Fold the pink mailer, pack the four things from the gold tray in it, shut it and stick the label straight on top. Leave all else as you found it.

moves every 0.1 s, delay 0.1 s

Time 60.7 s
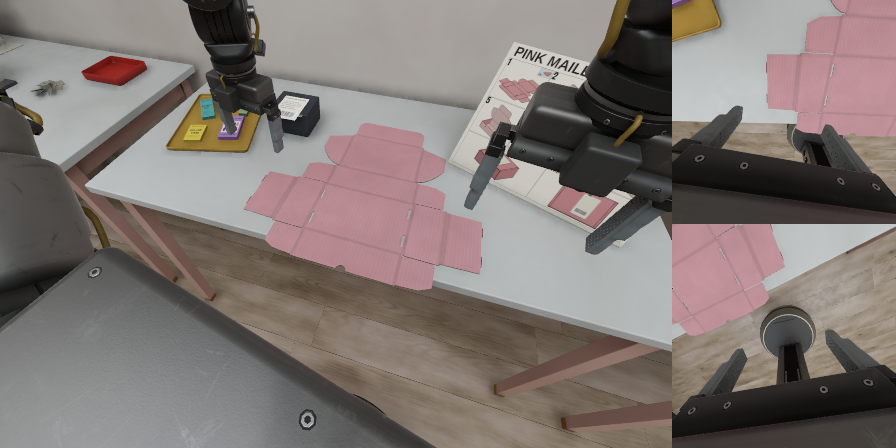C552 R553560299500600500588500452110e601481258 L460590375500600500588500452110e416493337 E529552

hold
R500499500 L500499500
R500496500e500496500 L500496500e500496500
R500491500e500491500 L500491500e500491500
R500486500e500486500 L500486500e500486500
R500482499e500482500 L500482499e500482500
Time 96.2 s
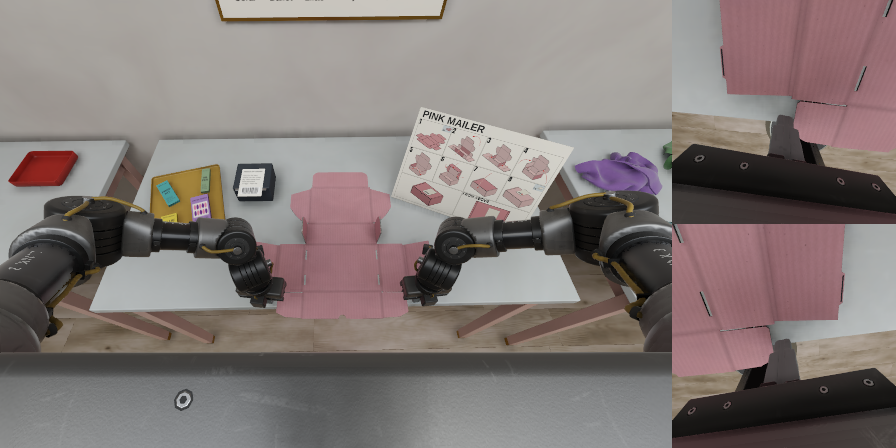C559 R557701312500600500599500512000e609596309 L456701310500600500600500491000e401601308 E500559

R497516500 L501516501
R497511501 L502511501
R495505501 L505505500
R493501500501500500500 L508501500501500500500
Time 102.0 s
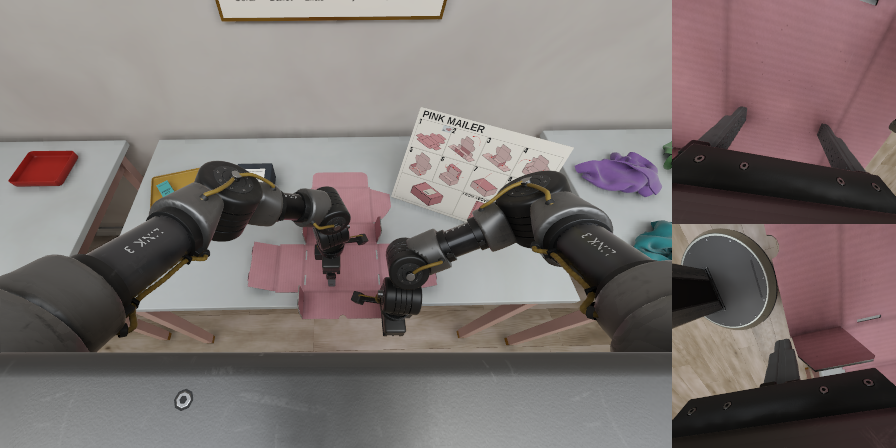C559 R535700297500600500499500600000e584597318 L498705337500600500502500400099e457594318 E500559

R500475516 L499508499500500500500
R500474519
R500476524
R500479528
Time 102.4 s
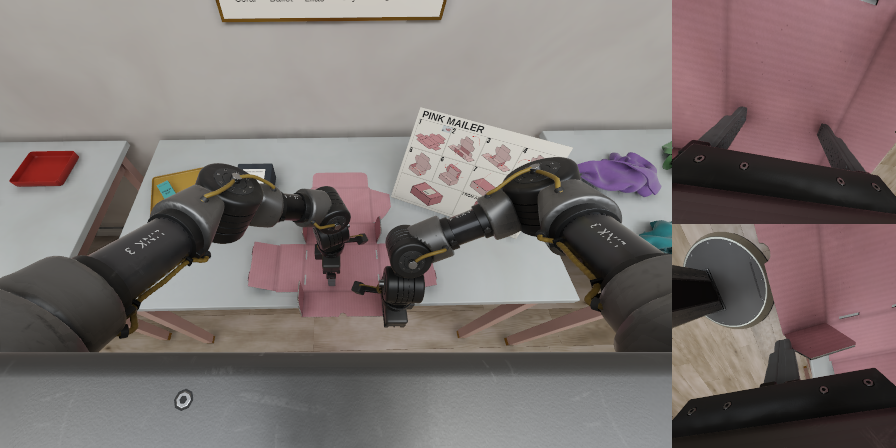C559 R535692301500600500498500600000e585592322 L498705337500600500502500400099e457595319 E500559

R500483533
R500488536
R500494537e501484507
R500500537
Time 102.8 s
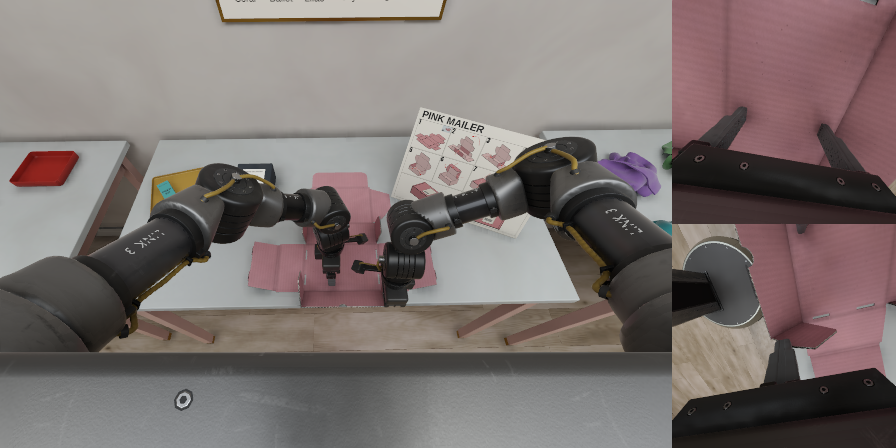C559 R535685312500600500499500600000e586585325 L498705338500600500502500400099e457595319 E500559

R500505534
R500508530
R500510524
R500507520
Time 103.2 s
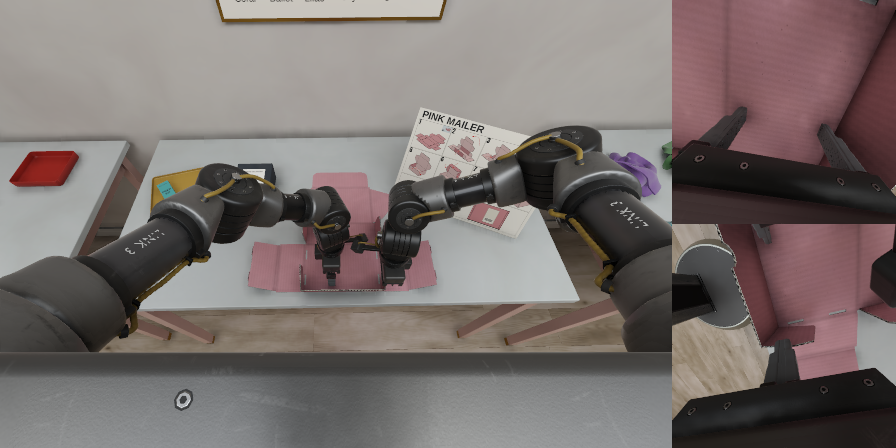C559 R535686325500600500499500600000e585582327 L498705338500600500502500400099e457595319 E500559

R500489520501500500500
R500473526503500500500
R500472544506500500500e501474509
R500487559509500500500e495482507
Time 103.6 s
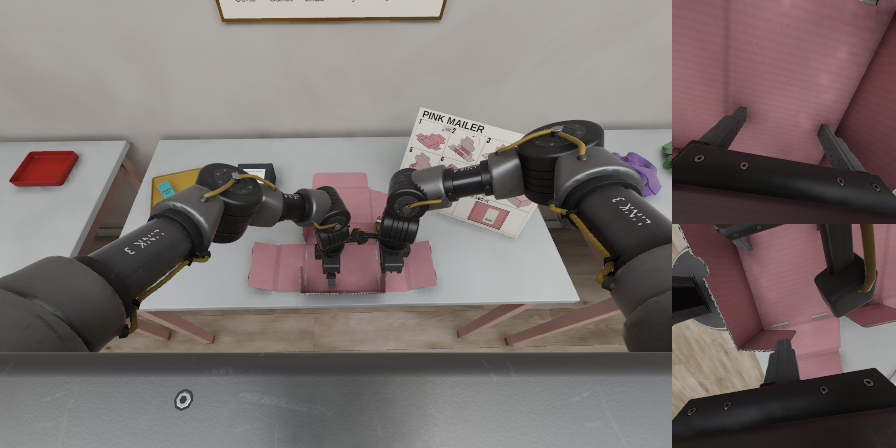C559 R534682331500600501499499600000e585579328 L498705337500600500502500400099e457595319 E500559

R500497571511500500500e489490505
R500500572512500500500e486495504
R500499573513500500500e484497503
R500501572513500500500e479501503
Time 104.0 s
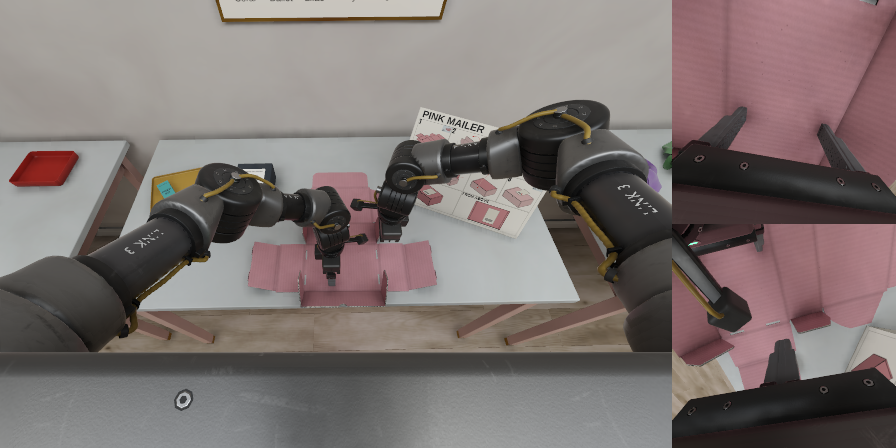C559 R534679354500599514499486599000e582574330 L498705337500600500502500400099e457595319 E500559

R499508567512500500500
R499518560510500500500
R499534540
R500544520503500500500
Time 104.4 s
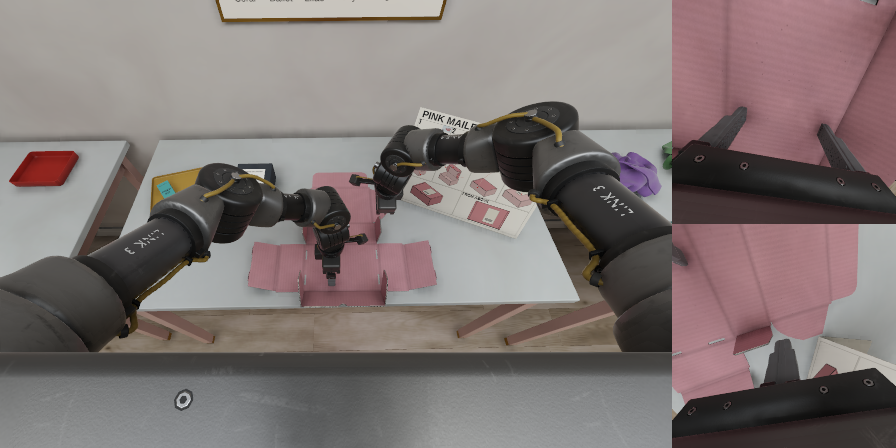C559 R534681379500596528499472596000e572576330 L498705337500600500502500400099e457595319 E500559

R500544501
R500532494
R500519494501500500500
hold
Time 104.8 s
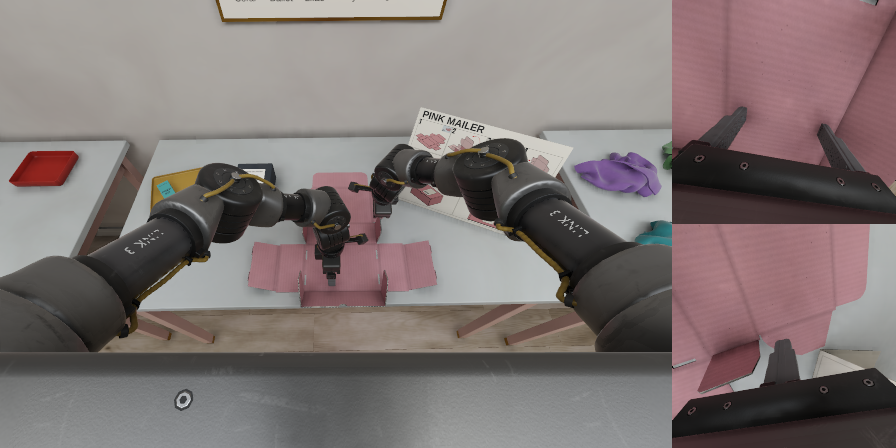C559 R534695383500595530499470595000e563589325 L498705337500600500502500400099e457595319 E500559

hold
hold
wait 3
R500502501
hold
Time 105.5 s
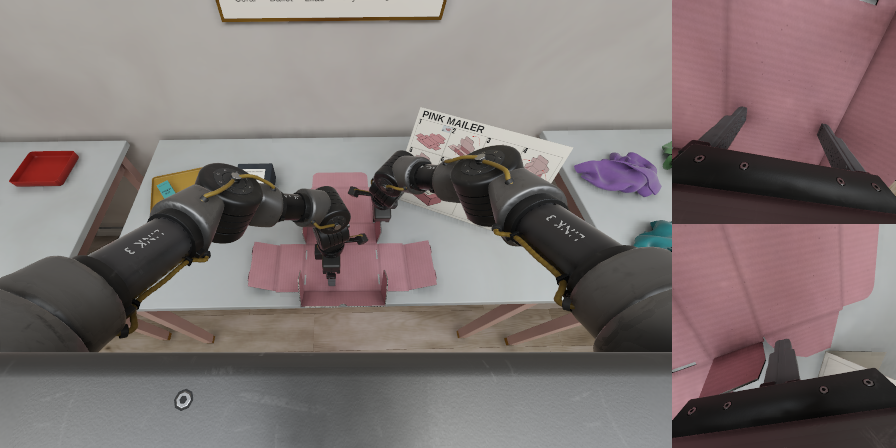C559 R534697383500595531499469595000e563590325 L498705337500600500502500400099e457595319 E500559

hold
hold
R500502498
R500501495
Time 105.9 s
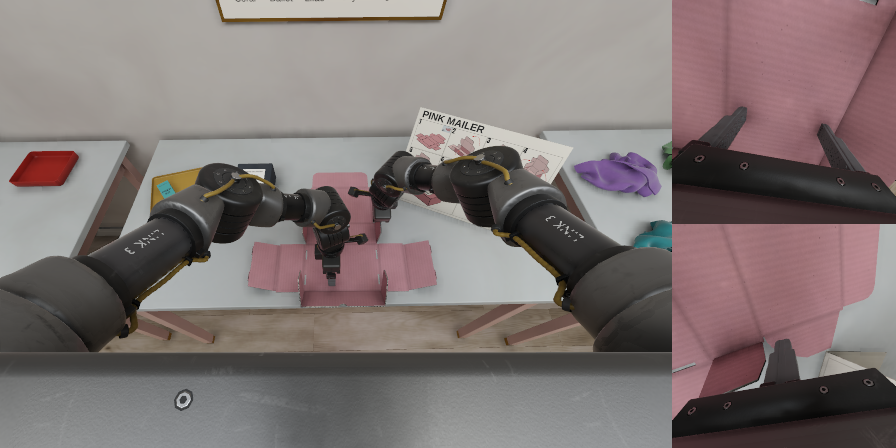C559 R534697382500595531499469595000e563590324 L498705337500600500502500400099e457595319 E500559

R500496490
R501488486500499500500
R501482483501499500500e527479509
R501479481502500500500
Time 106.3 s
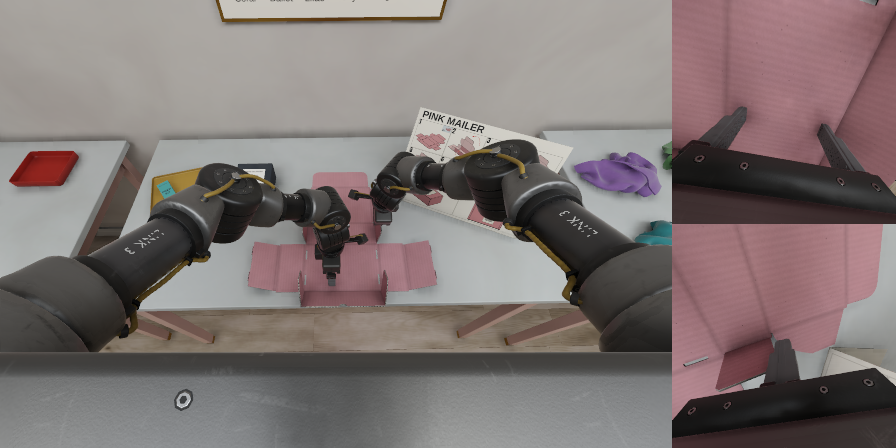C559 R534694378500595532498468595000e568588326 L498705337500600500502500400099e457595319 E500559

R500479478503500500500
R500480474504500500500
R500483471505500501500
R500488468506500501500
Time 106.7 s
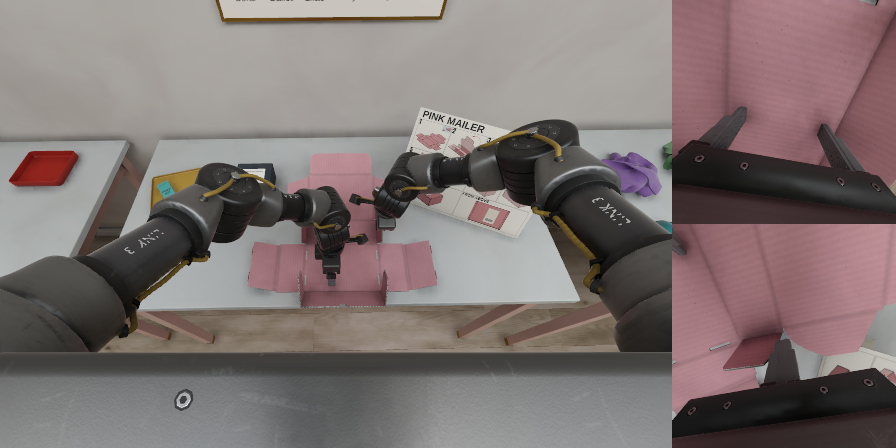C559 R534685368499592538499462592000e580580328 L498705337500600500502500400099e457595319 E500559

R500494466505500500500
R500500465504500500500e509503497
R500506467503500500500
R500510469
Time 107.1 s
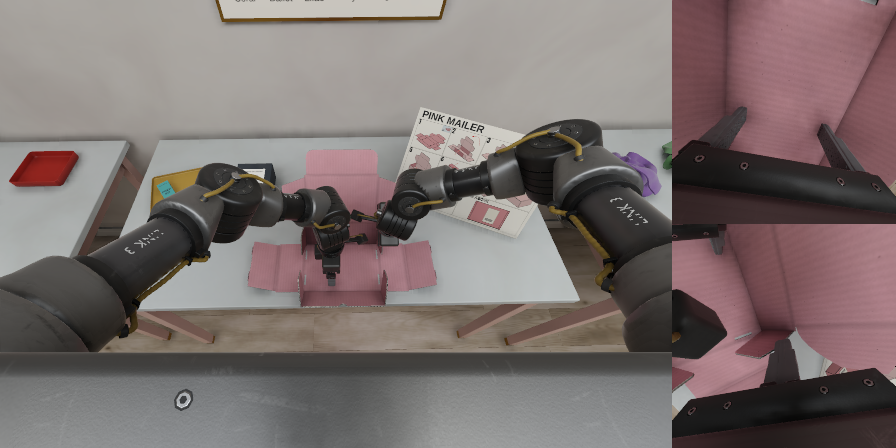C559 R534683358499589545499455589000e585580327 L498705337500600500502500400099e457595319 E500559

R500514473
R501515477 L500505499
R501512485 L500488499
L500467499
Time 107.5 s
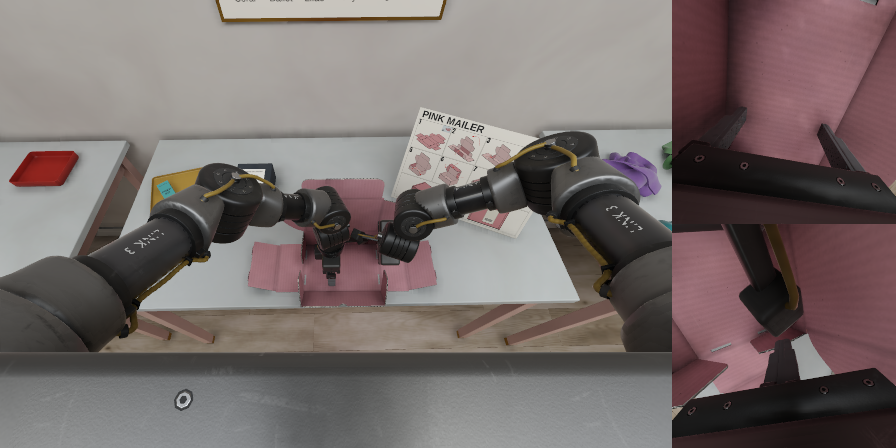C559 R534687347499589546499454589000e586584325 L498704337500600500502500400099e456594319 E500559

L499449501
L497445498500500500491
L488450488e472467518
L477459477
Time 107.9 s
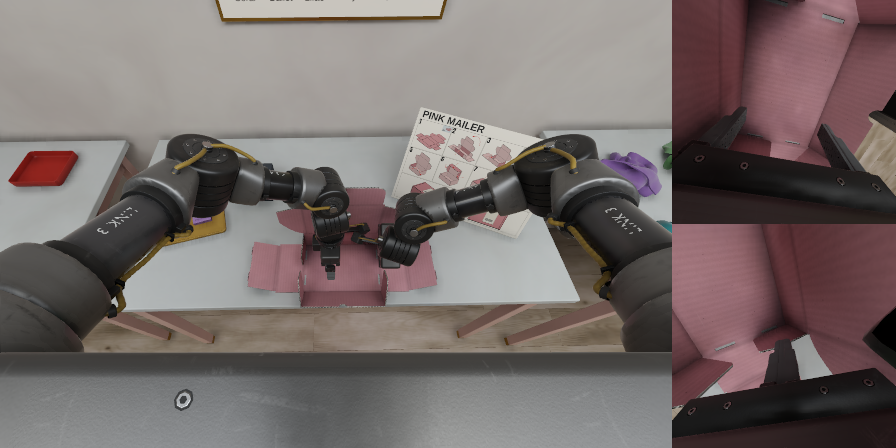C559 R534687346499589545499455589000e586585325 L497685335500600501502501400099e447582326 E500559

L466472466
L459483461
L459494464
L464503475
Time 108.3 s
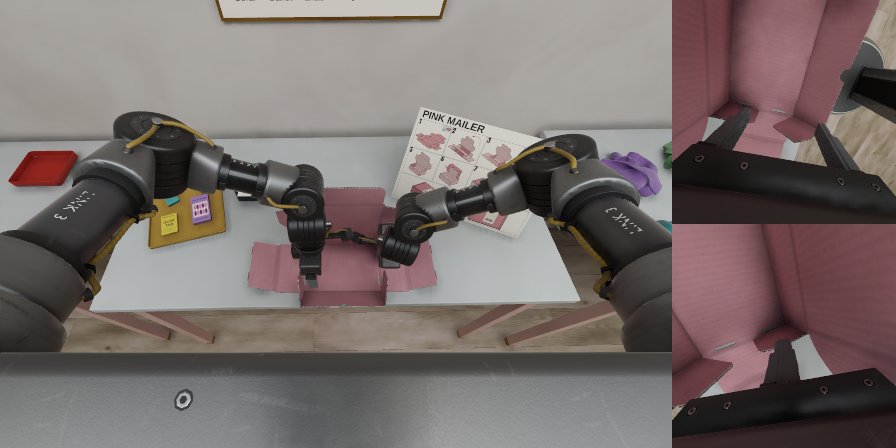C559 R535687346499589545499455589000e586585325 L485677324500600501502501400090e435578328 E500559

L477512491
L489517504
L497513508
L499506505
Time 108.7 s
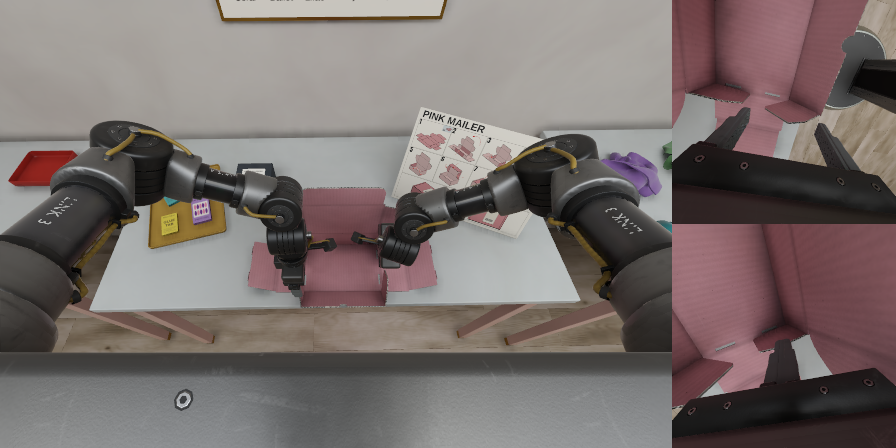C559 R535687346499589545499455589000e587585325 L478681321500600500502500400090e425581326 E500559

hold
hold
L501508499e503503499
L502515501e505506498
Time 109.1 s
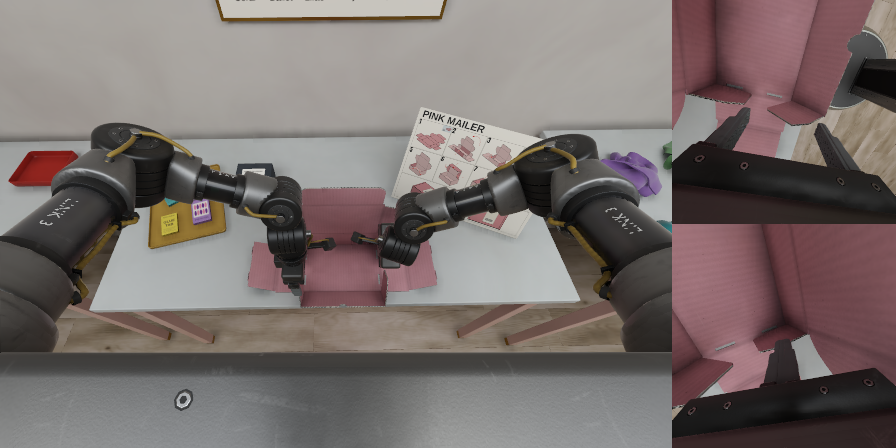C559 R535687346499589545499455589000e586585325 L477683321500600500502500400090e425582326 E500559

L501512508
L500502518
L499497525
L499499527501499500485
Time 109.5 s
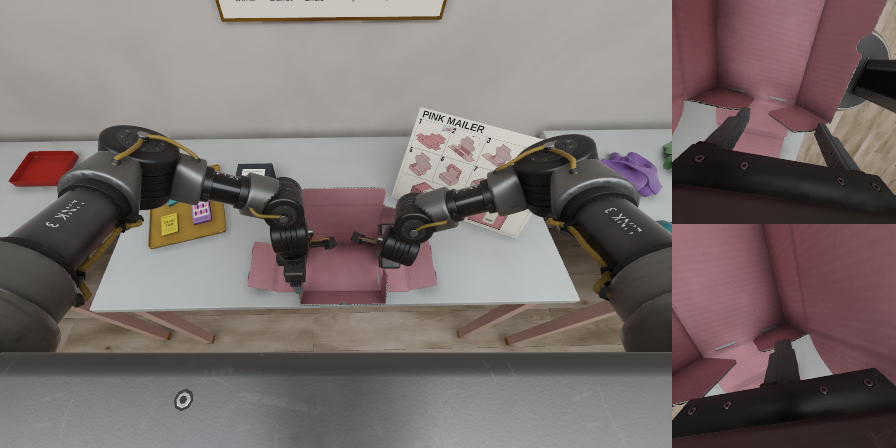C559 R534687346499589545499455589000e586585325 L478685325500600500502500400091e427583326 E500559

L499502525
L500505521501500500477
L500507518
L500508515501500500487
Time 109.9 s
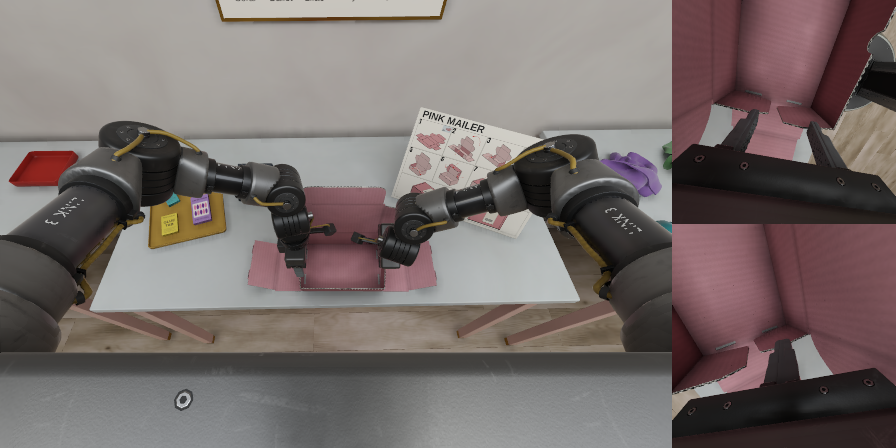C559 R535687346499589545499455589000e586585325 L477686333500600500502500400068e428581326 E500559

L500508510
R501500499500500500500 L500506505
R506486492499502500500
R513473485498505502500e516485502
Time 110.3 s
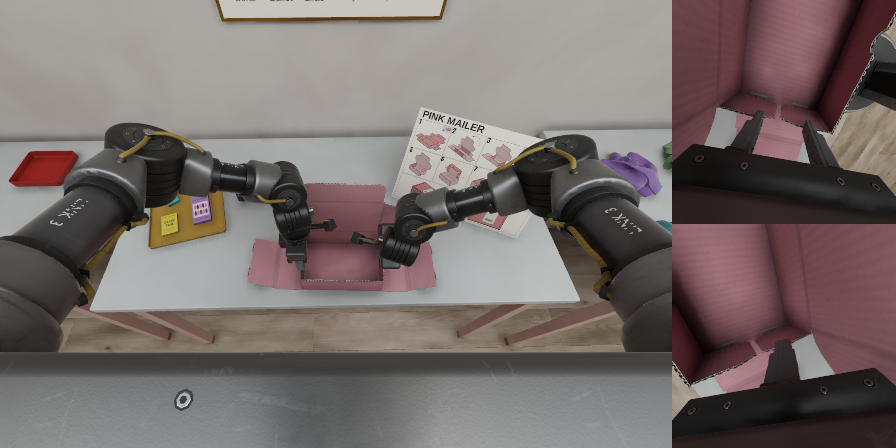C559 R535687346499589545499455589000e586585325 L477687337500600500502500400055e429582326 E500559

R521475486495515505500e522486500 L500504499
R527488491491525509500e526492495
R530501495488532511500
R531505496488533511500
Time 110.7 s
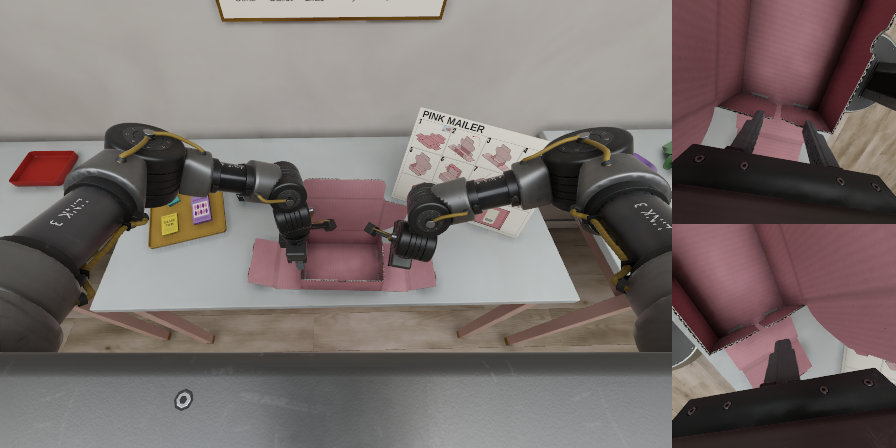C559 R543679341501592538522463590000e594581325 L477687337500600500502500400055e429582327 E500559

R532506496488533511500
R533505496488533511500
R532505497488532512500
R532505496488532512500e533498482
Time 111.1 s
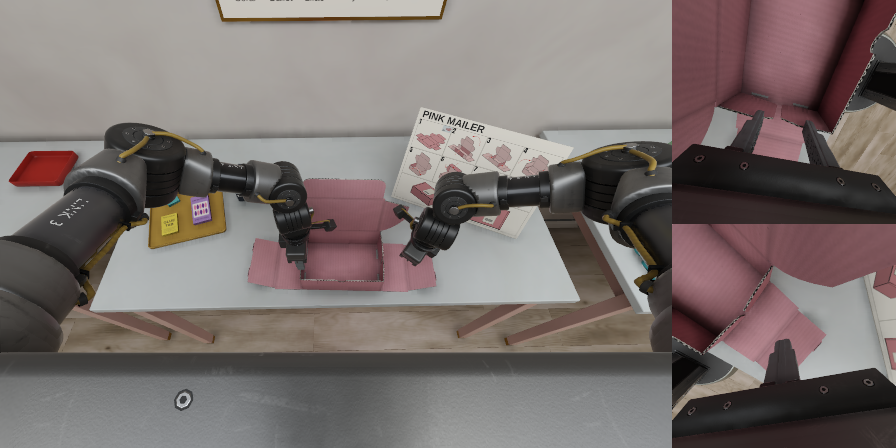C559 R555681340500597523563482576000e606581319 L477687337500600500502500400055e429582326 E500559

R532505497488532512500e532497481
R532505496488532511500e530498480
R532505496488532511500e529500478
R531506496488532511500e527502477
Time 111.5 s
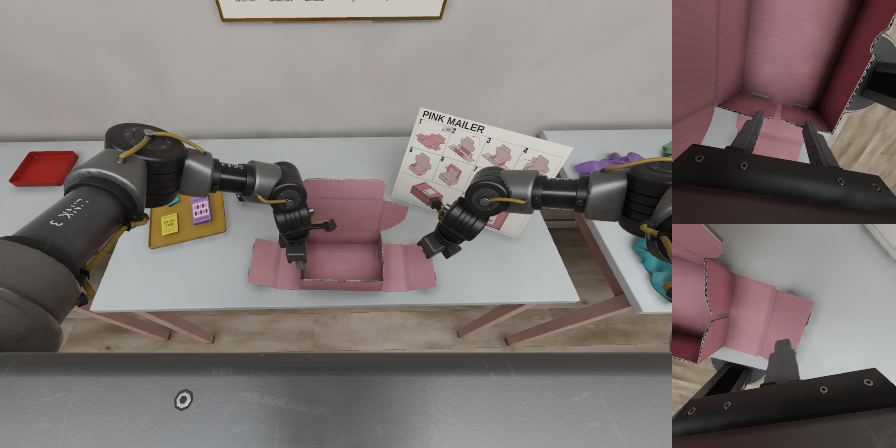C559 R568683338491599507592506539000e621581310 L477687337500600500502500400055e429582326 E500559

R528510498489531511500e522504479
R523517499490528510500
R515529503494518506500
R505539506
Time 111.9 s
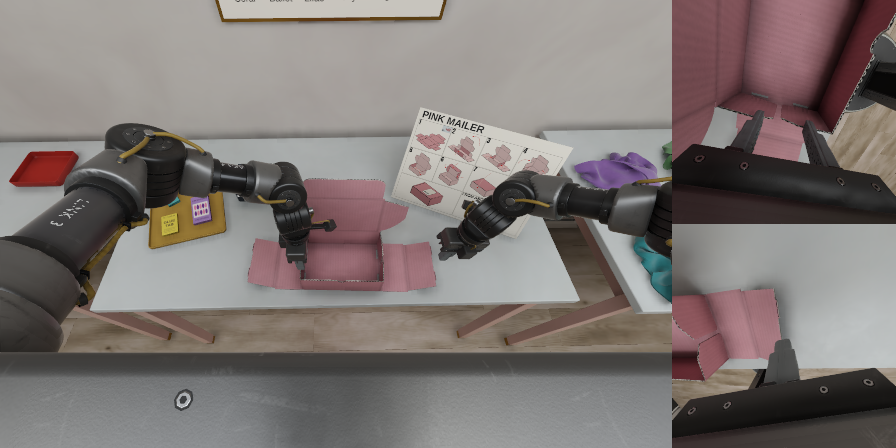C559 R577688337480598500598520505000e627583304 L477687337500600500502500400055e429582326 E500559

R499541506
R497532506
R498518504
R499507502
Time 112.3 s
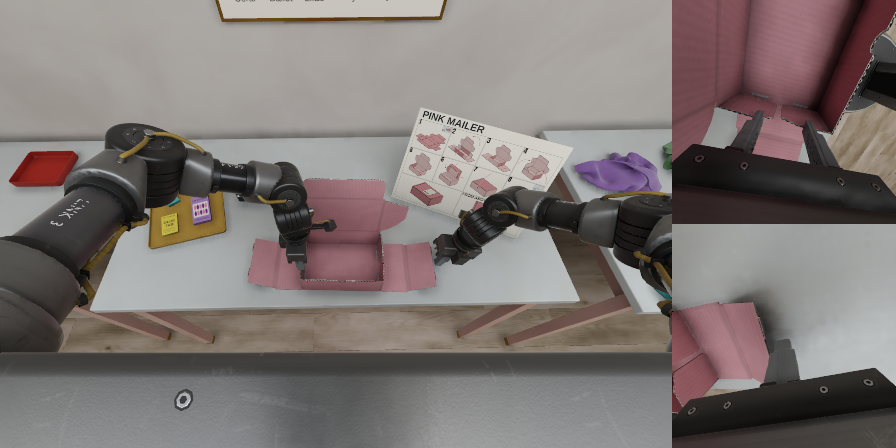C559 R577701339479598499598521502000e621591304 L477687337500600500502500400055e429582326 E500559

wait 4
R500500500
hold
hold
R492501497500502507500
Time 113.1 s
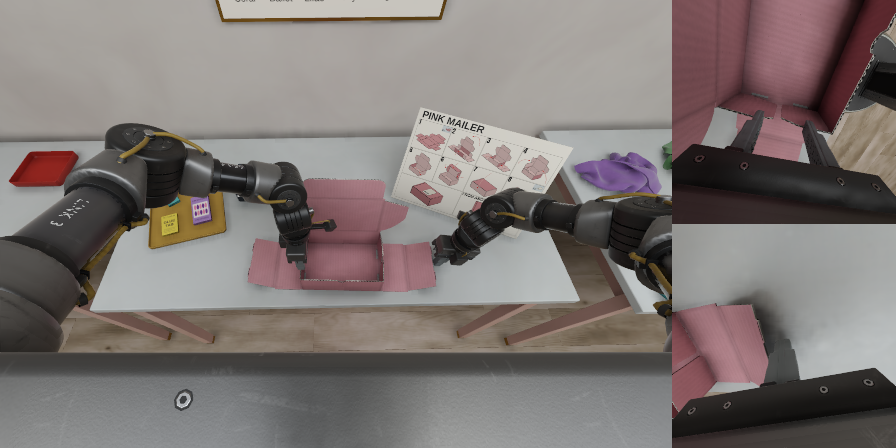C559 R577702340479598500598521502000e620592304 L477687337500600500502500400055e429582326 E500559

R483500494500503515500
R475496494500503523500
R471490498500501528514e510507486
R469485501501500527500e506506490 L500504499
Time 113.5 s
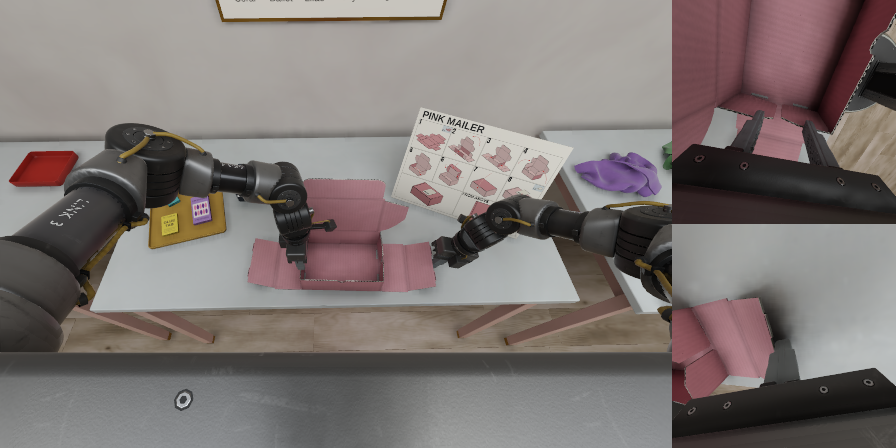C559 R572702338464593500593536499000e623594300 L477687337500600500502500400055e429582326 E500559

R471483502501500523540
R473481502501500522528
R473483500500500524538
R473490500500500526500
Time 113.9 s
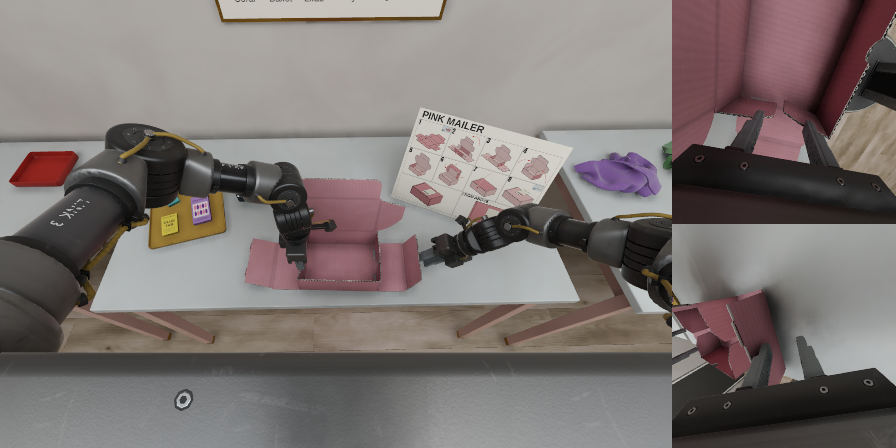C559 R560695338434575501575566499048e625597296 L477687337500600500502500400055e429582326 E500559

R474496500500500526500
R482499501501500518500
hold
R497500500500500502500
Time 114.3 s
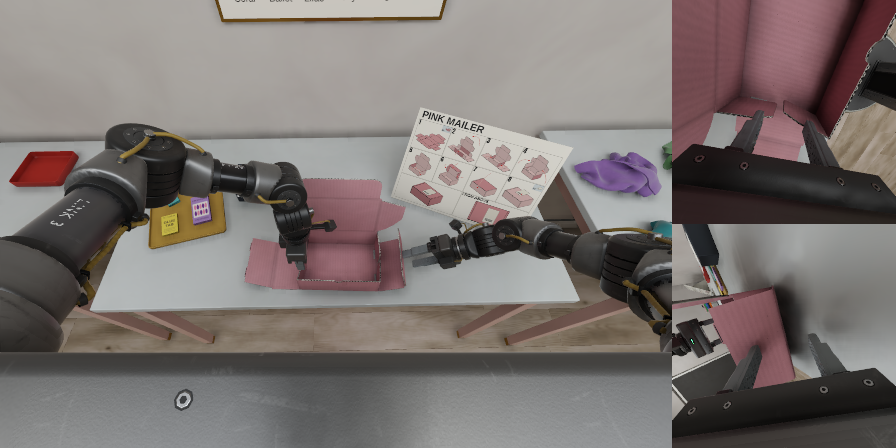C559 R553693338416554501554584499066e620604294 L477687337500600500502500400055e429582326 E500559

R499501500
hold
hold
R483500500500500497500 L496504500
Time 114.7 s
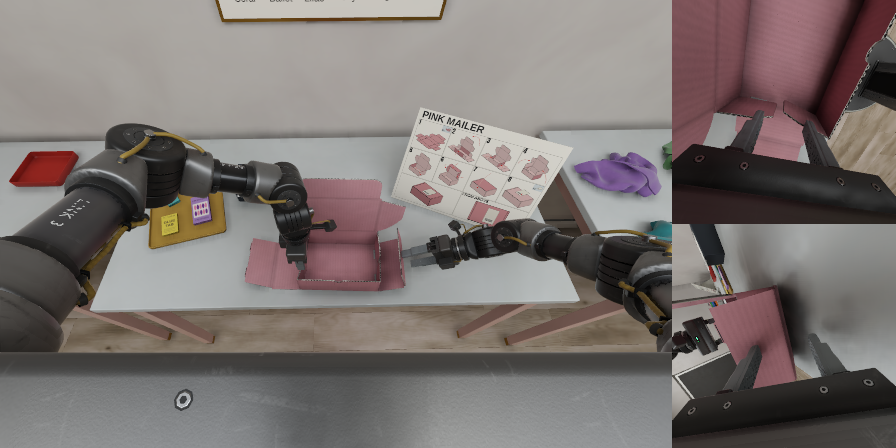C559 R552692338415552501552585499066e620604294 L477687337500600500502500400055e429582326 E500559

R468498500500500494496 L493504500
R462493500500500488500 L492504500
R467488501499500483500
R468486501499500478500e497482520 L497504499
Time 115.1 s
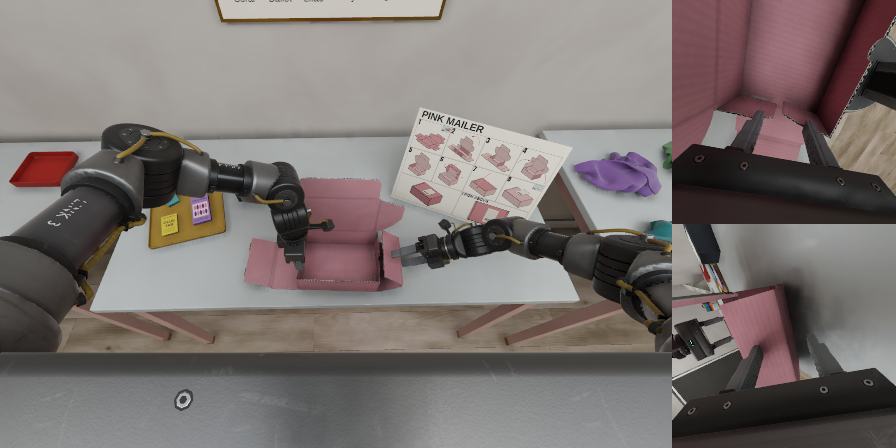C559 R544692338419558501558581499062e619604295 L476687337500600500502500400055e427582326 E500559

R466488501499500476500
R465493501500500481500
R468500502501500487490
R479505502506503486500
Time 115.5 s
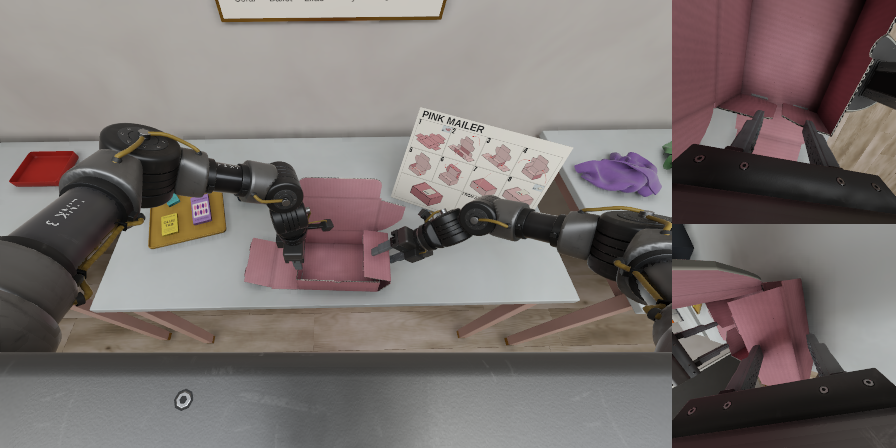C559 R530687338439579501579561499062e613599304 L476687337500600500502500400055e427582326 E500559

R490505502512506481500
R498504502516509477500
R499504502518509476500e480505509
R499508502518507475500
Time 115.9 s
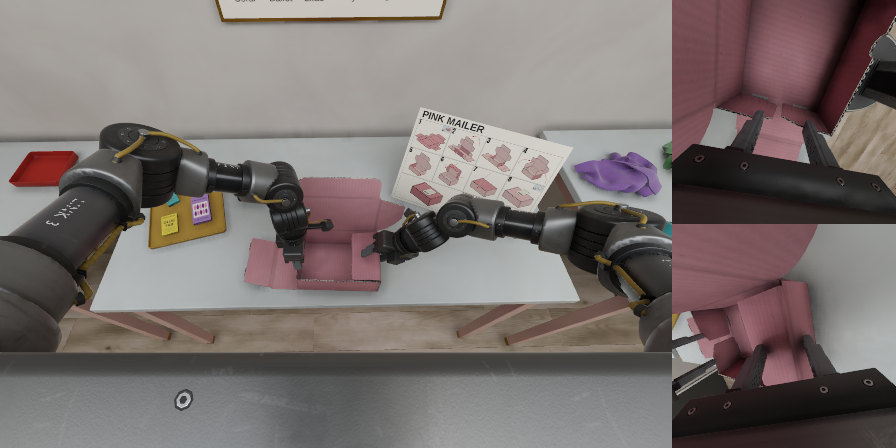C559 R527688339457589515590544500052e609600306 L475687337500600500502500400055e427582326 E500559

R499511503519505475500
R499514503519504475500
R502514503518504477500
R511513501512502484500e477509501
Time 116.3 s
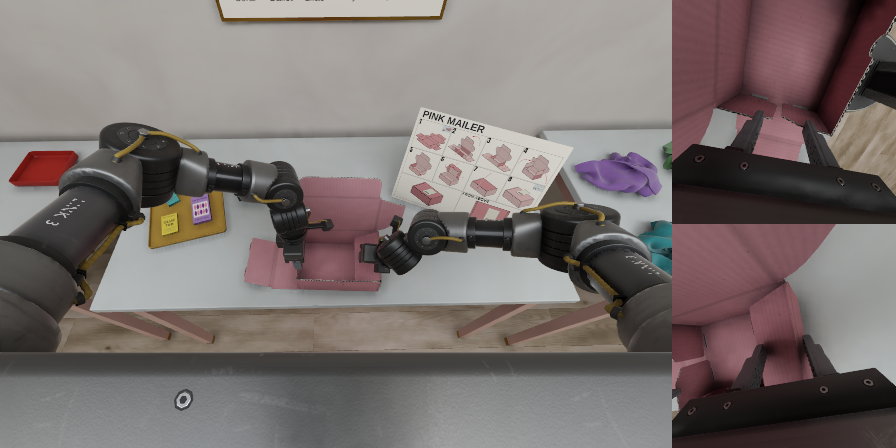C559 R526691339487591540599514499052e598604309 L476687337500600500502500400055e428582326 E500559

R519514500506501492460e498499501
R518513500501500498490e506496501
R511512500500500500460e503499500
R504510501500500500465
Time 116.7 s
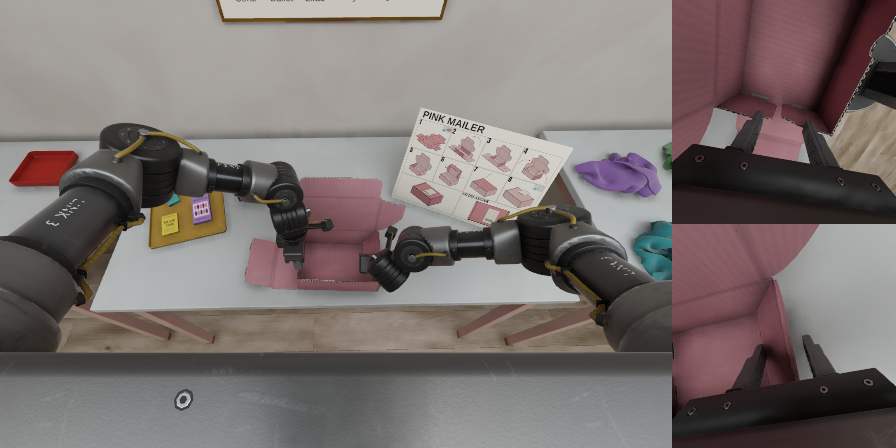C559 R531696340501586550600500498044e593606309 L476687337500600500502500400055e428582326 E500559

R502510501
R502509501499500499500
R504508500
R500504500
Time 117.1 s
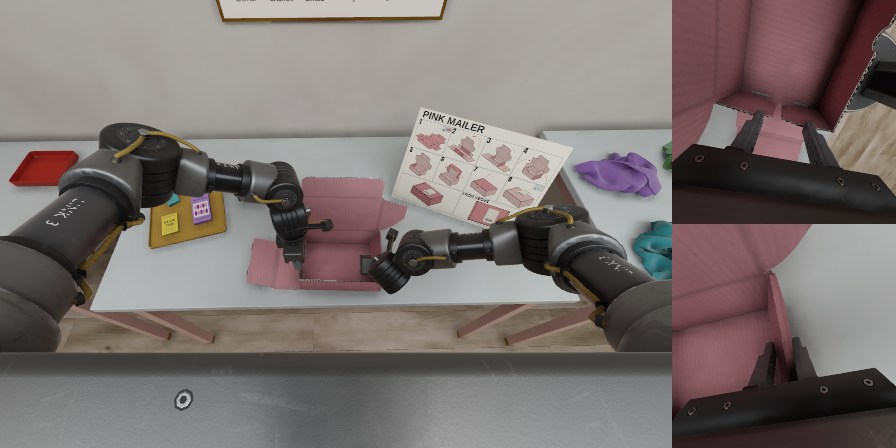C559 R532698340501586551600500498018e593606310 L476687337500600500502500400055e428582327 E500559

R498502500
R498506500
R498512500
R498517500
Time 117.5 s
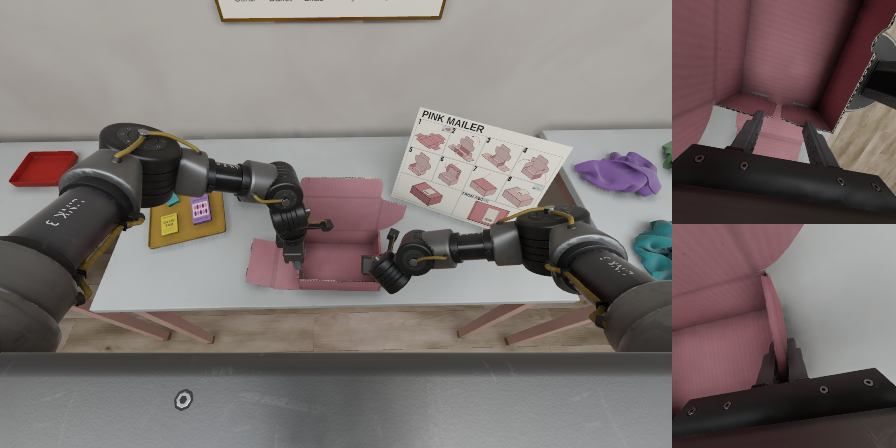C559 R532699340501586551600500498011e593606309 L475687337500600500502500400055e427582326 E500559

R497520499
R497518500
hold
hold
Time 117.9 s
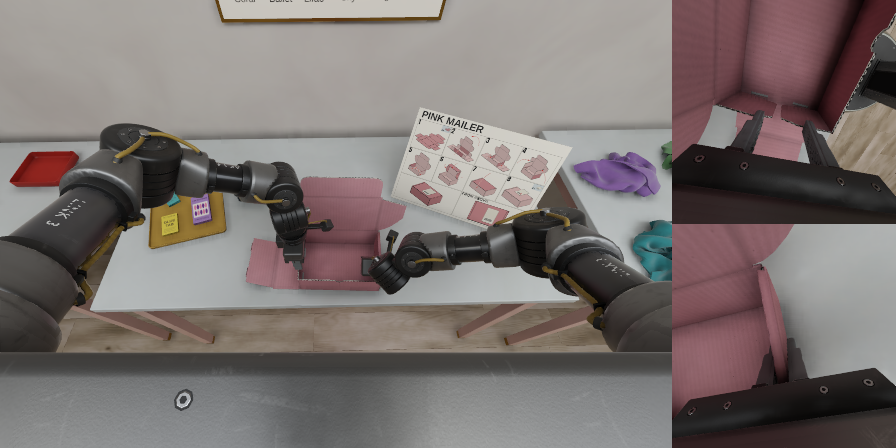C559 R532702341501587550600500498010e592608310 L475687338500600501502501400055e427582327 E500559

hold
R499504501e498498503
R500498501
R500496501
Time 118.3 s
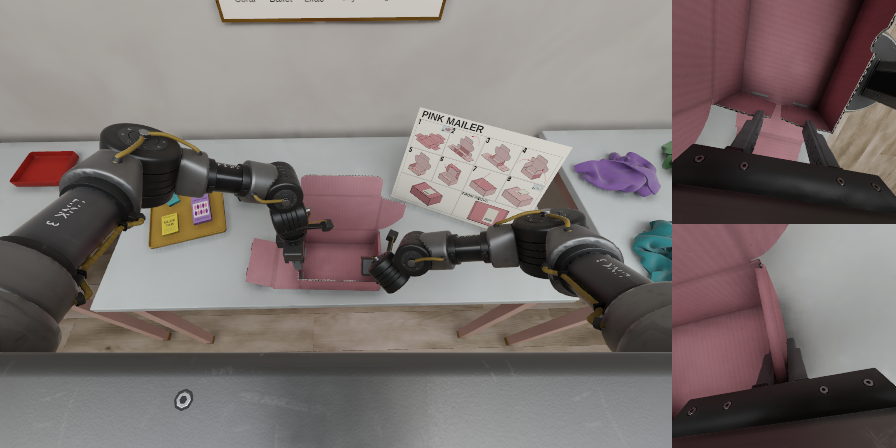C559 R533701340501587549600500498010e592607310 L476687337500600500502500400055e427582327 E500559

R500497502
R500502502 L499504500500500500500
R500508502
R500512501
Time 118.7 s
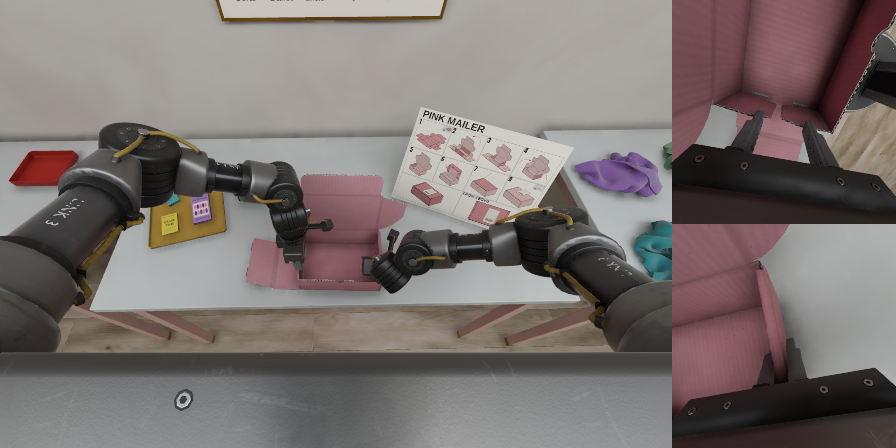C559 R533701340501587549600500498009e592607309 L476687337500600500502500400055e427582326 E500559

R500515501
R500515501501499500500
hold
R500513501
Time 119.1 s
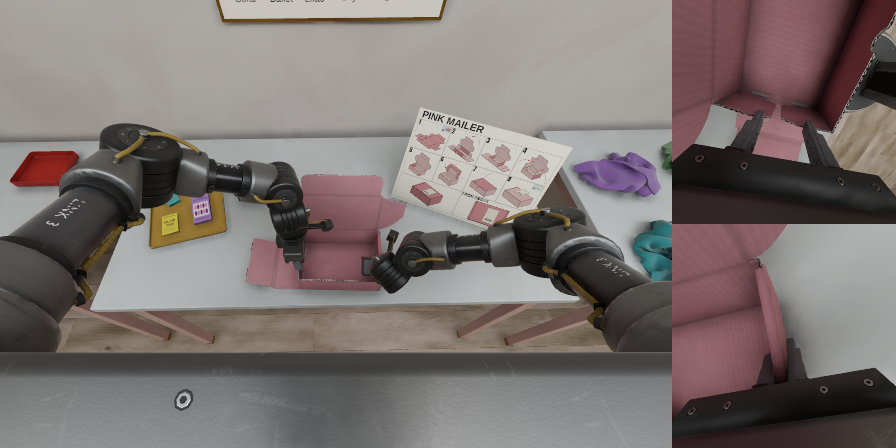C559 R533702341501587549600500498010e592607310 L476687338500600501502501400055e428582327 E500559

hold
hold
L502504501
L503501500500500500460
L498487495499497499460
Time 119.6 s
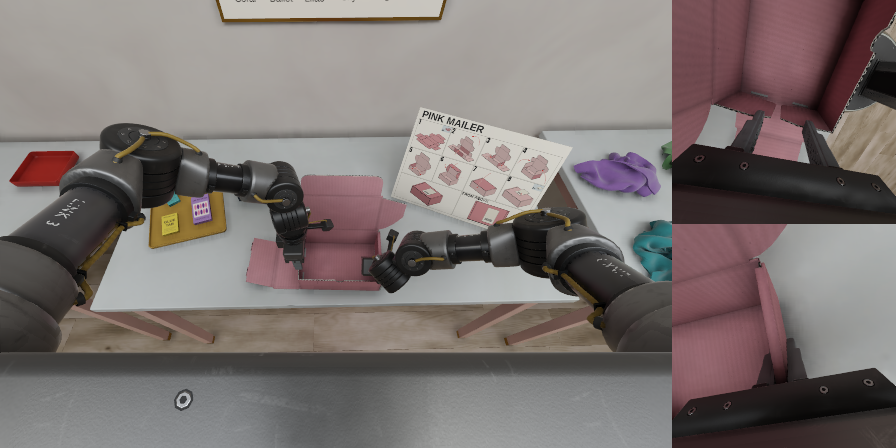C559 R533702341501587549600500499010e592607310 L476687338500600500502500400054e428582327 E500559

L490474490499493499460e478482504
L479475494498482498460
L472489499497472497471
L466501504496465496500
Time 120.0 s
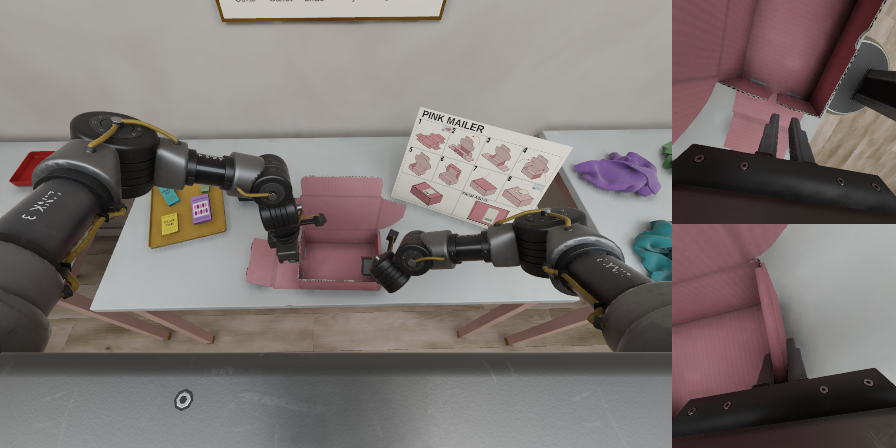C559 R533702341501587549600500499010e592607310 L470679334502600499522498403008e417578327 E500559

L465505505496465496500
L464506506495464496500
L465506506495464496500e461504483
L465507505495464496500
